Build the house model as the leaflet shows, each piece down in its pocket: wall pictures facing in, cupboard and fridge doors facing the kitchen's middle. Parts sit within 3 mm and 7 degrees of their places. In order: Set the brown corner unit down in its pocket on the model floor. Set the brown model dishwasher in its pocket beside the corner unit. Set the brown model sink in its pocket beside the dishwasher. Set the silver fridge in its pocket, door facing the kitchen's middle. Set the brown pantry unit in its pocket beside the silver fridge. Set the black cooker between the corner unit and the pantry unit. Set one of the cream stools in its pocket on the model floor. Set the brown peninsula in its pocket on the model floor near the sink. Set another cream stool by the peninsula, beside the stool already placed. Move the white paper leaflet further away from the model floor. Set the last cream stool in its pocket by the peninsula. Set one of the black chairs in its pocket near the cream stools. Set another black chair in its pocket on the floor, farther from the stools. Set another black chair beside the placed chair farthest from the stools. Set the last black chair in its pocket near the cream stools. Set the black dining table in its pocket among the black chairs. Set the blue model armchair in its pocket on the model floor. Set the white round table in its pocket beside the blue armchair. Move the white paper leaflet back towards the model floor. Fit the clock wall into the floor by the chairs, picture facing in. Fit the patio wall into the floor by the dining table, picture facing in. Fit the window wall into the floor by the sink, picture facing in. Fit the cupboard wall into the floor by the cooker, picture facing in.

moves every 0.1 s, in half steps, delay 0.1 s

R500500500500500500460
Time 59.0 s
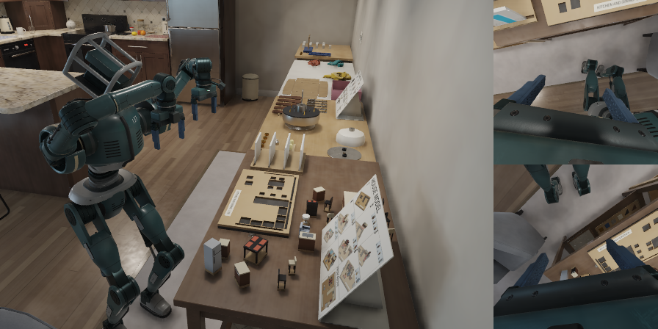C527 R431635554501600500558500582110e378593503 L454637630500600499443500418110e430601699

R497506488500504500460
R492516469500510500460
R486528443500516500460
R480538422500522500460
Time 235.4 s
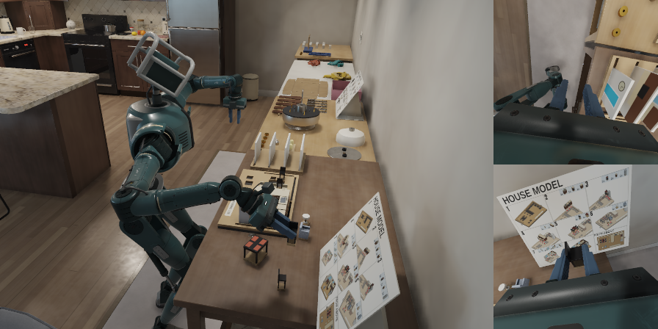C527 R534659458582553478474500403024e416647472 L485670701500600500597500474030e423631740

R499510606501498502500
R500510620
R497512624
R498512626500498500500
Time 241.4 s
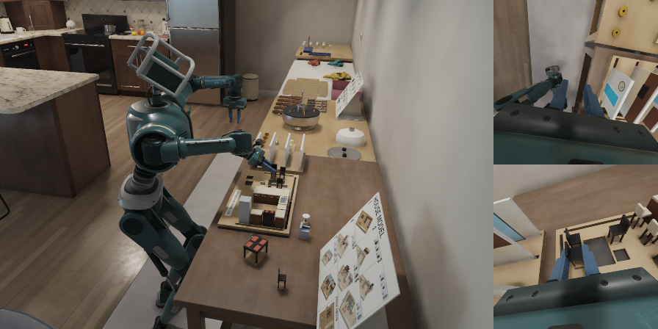C527 R535699623583553482479500402024e495639565 L485670701500600500597500474030e423631740

hold
hold
hold
R500506500
R498512501
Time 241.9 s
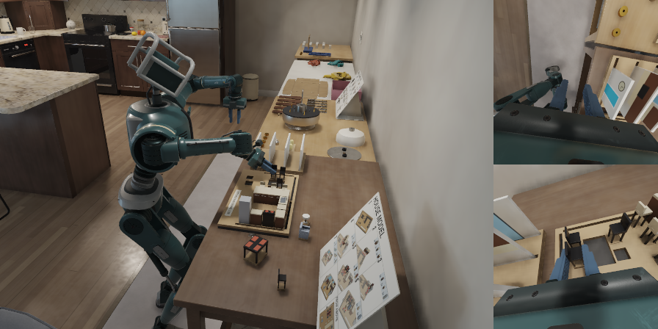C527 R535700623583553482479500402024e495640565 L485670701500600500597500474030e423631740

R498510501
hold
hold
R500502500498500501512
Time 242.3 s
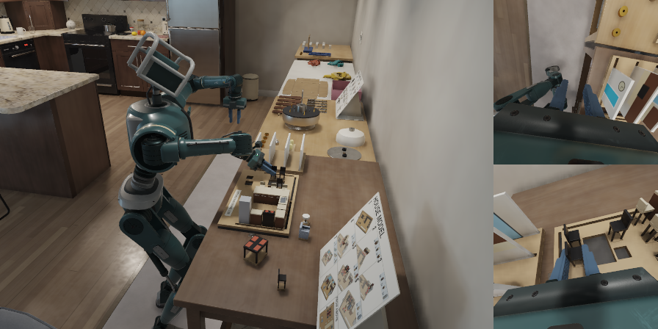C527 R535701623583552482479500402024e495641565 L485670701500600500597500474030e423631740

hold
R500500500500500500500
hold
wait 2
R480486504500500500505
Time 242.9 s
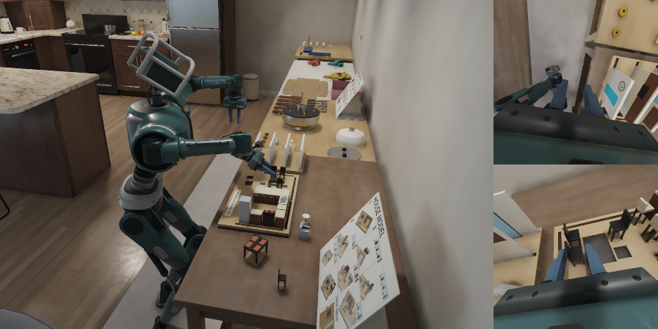C527 R535701623583552482479499402036e495641565 L485670701500600500597500474030e423631740

R456472509
R435458515e494462522
R432452512e492448523
R454438492503502503500e496442495
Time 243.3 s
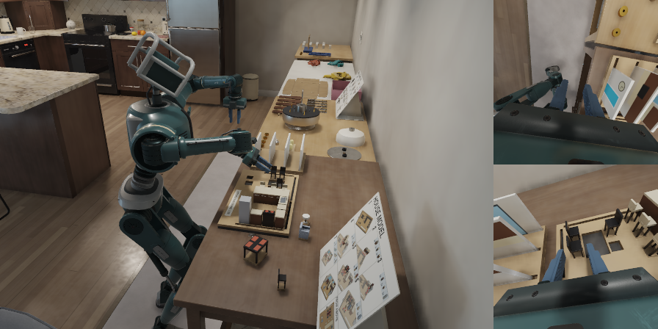C527 R529698624583553482479500402041e494637567 L485670701500600500597500474030e423631740

R482432464509506505500e499428464
R502452422517512511500e506440416
R507480392525516514500e509470374
R510500378528518517500e502494353
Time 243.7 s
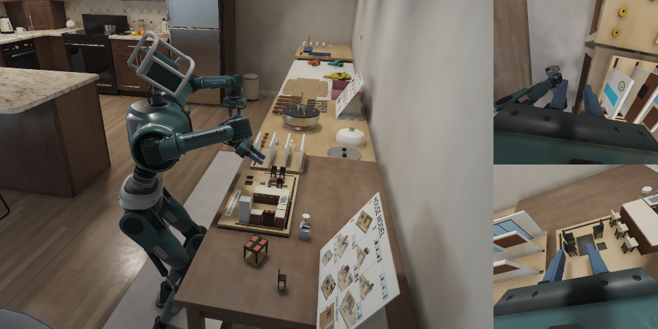C527 R521684617581557483475505403041e494624560 L485670701500600500597500474030e423631740

R511502375528520517500e488500350
R509502374526522518500e473504349
R509502374526522518500e457518352
R509502374524524516500e443526355
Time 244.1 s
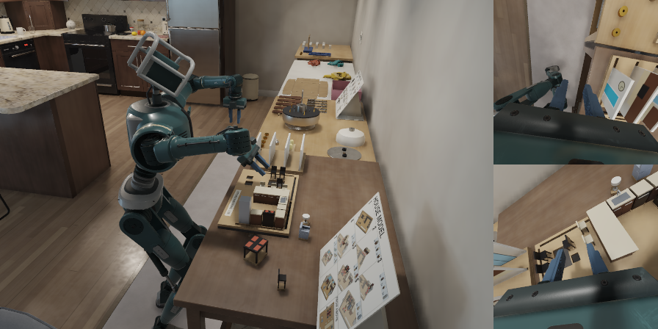C527 R522684594572568485463520409041e491623528 L485670701500600500597500474030e423631740

R509504374524524516500e428522365
R509502374522524517500
R510500373523526519500
R509500374521526520500
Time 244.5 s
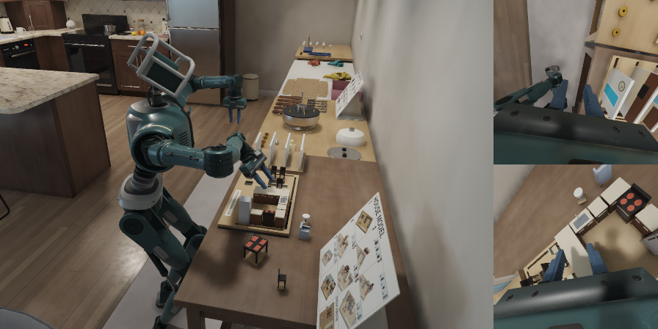C527 R524685565559580488443530423041e476628499 L485670701500600500597500474030e423631740

R509502374520528518500
R509502374517528517500e414516439
R509500376518528519500e424510455
R509500374516528519500
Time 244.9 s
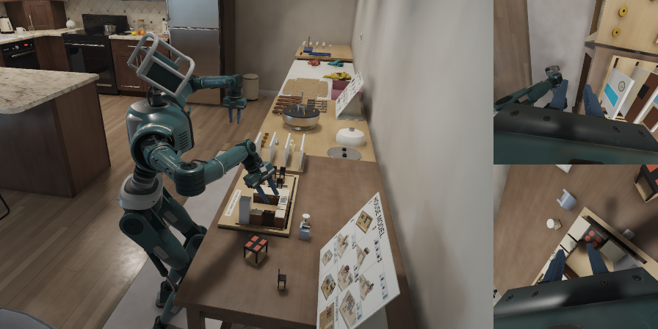C527 R525685538545589490426532441041e457633482 L485670701500600500597500474030e423631740

R507500375515528518500
R507500375514530518500
R507500377512530521500
R509500376511530522500
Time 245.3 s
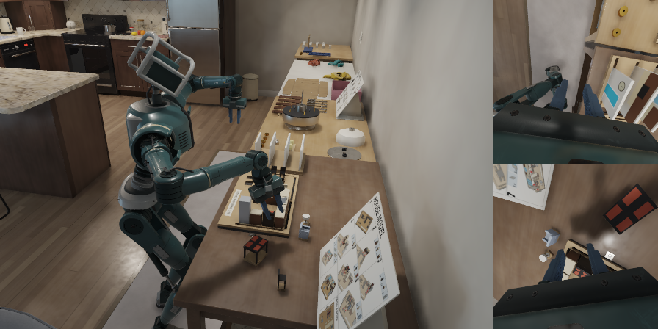C527 R526685515533594493413528459041e445635477 L485670701500600500597500474030e423631740

R507500377510530520500
R507498375509530518500
R507498377507530519500e526488511
R508500379505530519500
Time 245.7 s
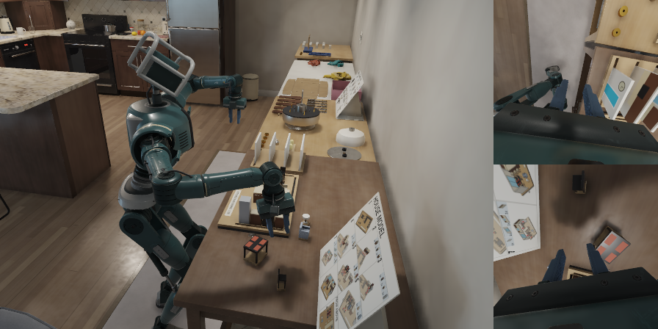C527 R527685488517598497403516482041e445636476 L485670701500600500597500474030e423631740

R509502387504528520500
R505512414501522514500
R504518445501514508500
R502514473500508504500
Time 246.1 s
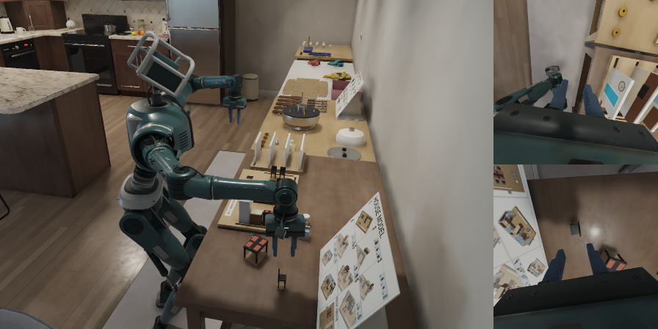C527 R528685464503600500400503503041e455634481 L485670701500600500597500474030e423631740

hold
hold
R500500500
hold
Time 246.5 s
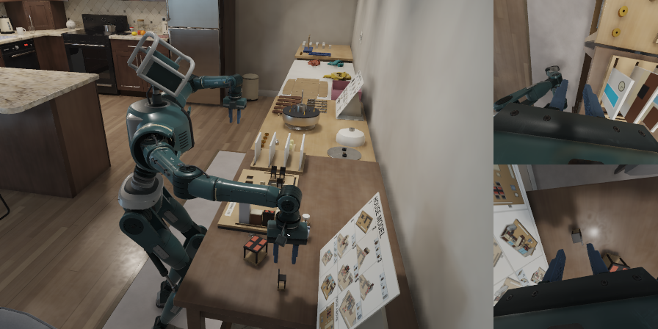C527 R528688459500600501400500508041e458634483 L485670701500600500597500474030e423631740

hold
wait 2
R497524499500502500500
R494548500500504500500
R493560498500504500500
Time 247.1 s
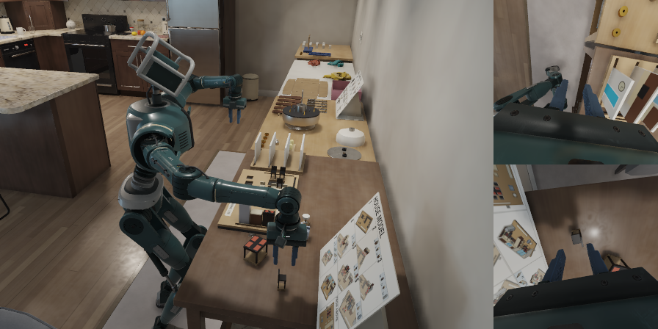C527 R528689459500600500400500508041e457635482 L485670701500600500597500474030e423631740

R497560499
R500558500
R500550500
R500530500
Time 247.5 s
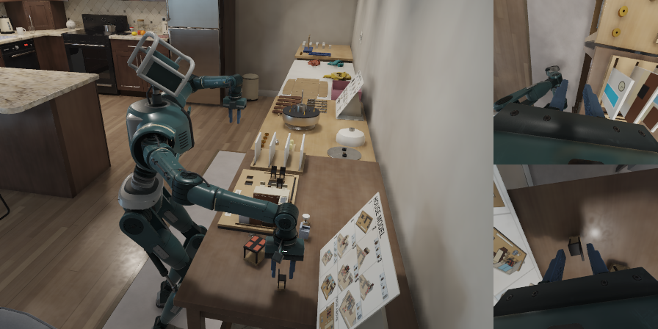C527 R527702459500600500400500510041e457639482 L485670701500600500597500474030e423631740

hold
hold
R500500500
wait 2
R500500500500500500494
hold
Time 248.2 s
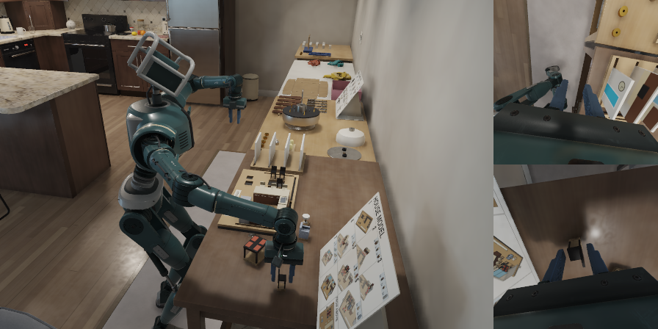C527 R527706459500600500400500510041e457640482 L485670701500600500597500474030e423631740

hold
R500500500500500500494
hold
R500500500500500500494
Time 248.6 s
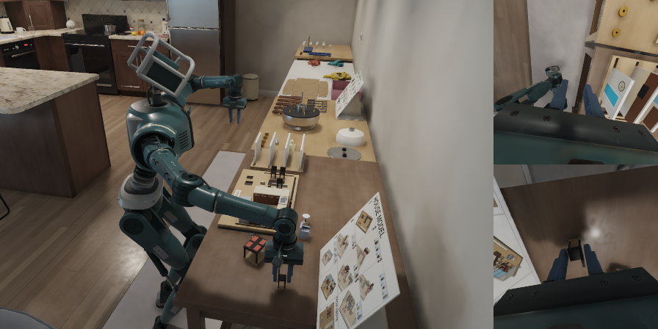C527 R527706459500600500400500510031e457640482 L485670701500600500597500474030e423631740

hold
R500500500500500500494
hold
R500500500500500500494
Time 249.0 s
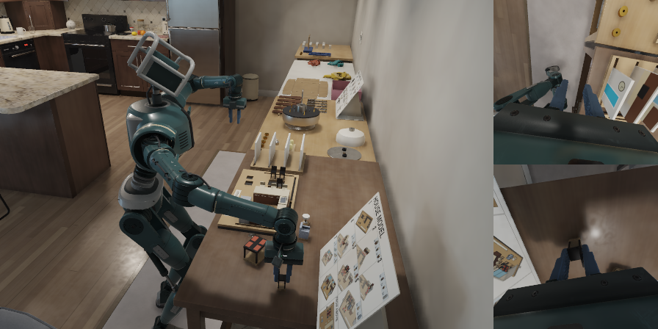C527 R527706459500600500400500510024e457640482 L485670701500600500597500474030e423631740

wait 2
R500474500
R500446500
R500418500
R500402504
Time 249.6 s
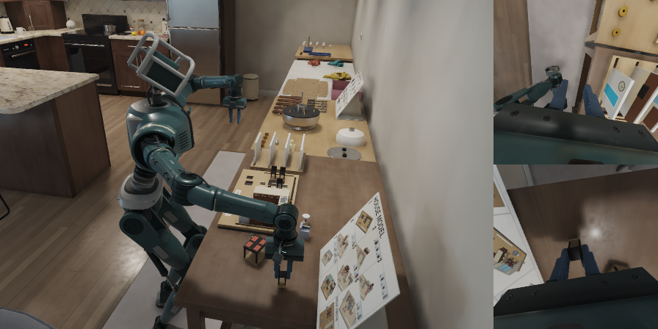C527 R527700459500600500400500510024e456639482 L485670701500600500597500474030e423631740

R499396520500494500500e496462500
R500404543500486500500
R500436575498478501500
R500468605499470503500
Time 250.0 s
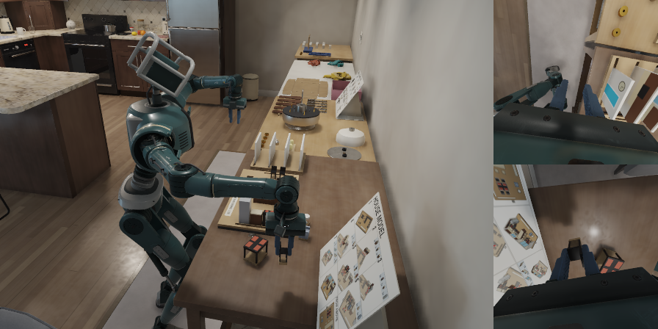C527 R527682461500600500400500507024e455632481 L485670701500600500597500474030e423631740

R499490618501464502500
R498498626503464501500
R498502626503464501500
R500502625503464501500e518488512
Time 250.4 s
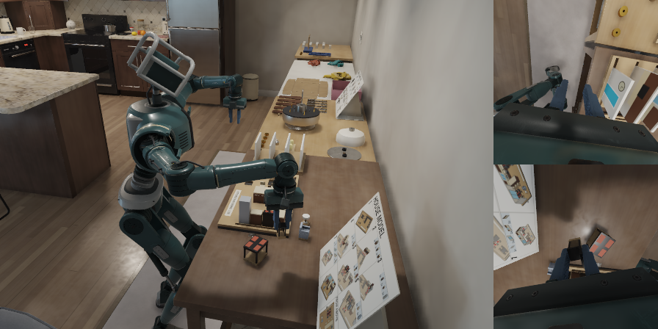C527 R528675486500600499402500481024e454631481 L485670701500600500597500474030e423631740

R500502625502462499500
R499502623500464500500
R498502626501464502500
R500500625503464501500
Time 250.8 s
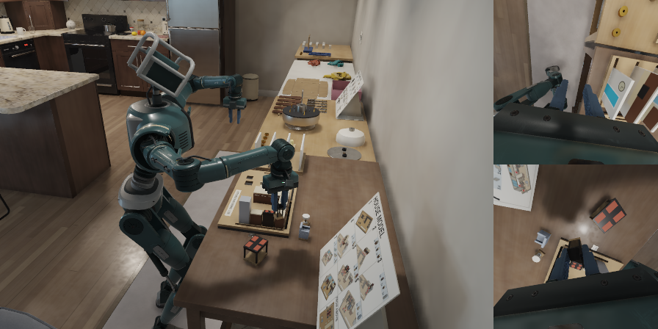C527 R528676513500600499410500456024e459629484 L485670701500600500597500474030e423631740

R499500623502464499500
R499500623500464500500
R500500625500464500500e554484554
R500500625503464501500e555484562
